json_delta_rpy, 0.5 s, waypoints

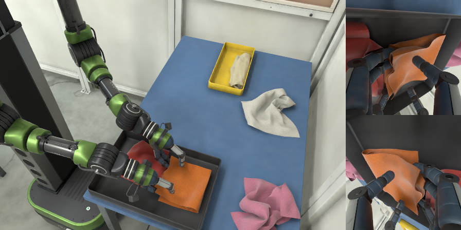R 610 -134 38, 52 21 -83, -85 5 -52, 31, tips 0 -24 145, 12 23 147, -12 24 147. L 603 -30 39, 51 -11 -85, 86 0 52, 31, tips 0 25 145, 12 -23 146, -12 -24 147. Base. Camera 790 -508 892, -25 61 -75, 93 38 0

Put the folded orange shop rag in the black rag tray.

{"right": {"position": {"x": -44.5, "y": -8.1, "z": 52.0}, "rotation": {"roll": -1.6, "pitch": 4.9, "yaw": -1.6}, "grip": 0.25, "thumb": {"thumb_x": 0.0, "thumb_y": -0.7, "thumb_z": 0.6}, "index": {"index_x": 0.0, "index_y": 0.0, "index_z": 0.1}, "middle": {"middle_x": 0.0, "middle_y": 0.1, "middle_z": 0.1}}, "left": {"position": {"x": -41.1, "y": 5.3, "z": 53.9}, "rotation": {"roll": 0.3, "pitch": 4.4, "yaw": 0.1}, "thumb": {"thumb_x": 0.0, "thumb_y": 0.1, "thumb_z": -0.3}, "index": {"index_x": 0.0, "index_y": -0.7, "index_z": 0.1}, "middle": {"middle_x": 0.0, "middle_y": 0.0, "middle_z": 0.1}}, "base": {"forward": 0.1, "left": -0.1, "turn_left": 0.0}}
